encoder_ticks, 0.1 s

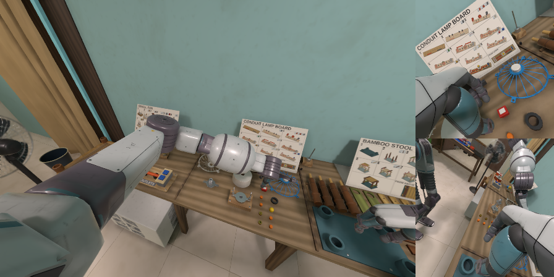R joints 73 85 -76 108 119 -63 -74, 485 -429 1019, 0 -1 -100, 8 100 -1, 27, tips 21 25 154, 22 91 155, 9 55 92. L joints 88 18 -105 95 37 -70 93, 685 -102 899, 0 0 -100, -100 1 0, 37, tips 21 -30 153, 34 -87 155, 9 -87 154. Torso joints 555. Base. Camera 129 28 1550, 76 27 -60, 34 -94 0
2873,3015,1181,3282,3404,1329,1207,27,21,25,154,22,91,155,9,55,92,3047,2258,855,3134,2472,1249,3104,37,21,-30,153,34,-87,155,9,-87,154,555,0,0,2048

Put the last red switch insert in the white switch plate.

2873,3015,1181,3281,3405,1329,1207,27,22,25,154,22,91,155,9,55,92,3023,2251,844,3114,2440,1263,3123,37,21,-30,153,34,-87,154,9,-87,154,555,0,0,2048
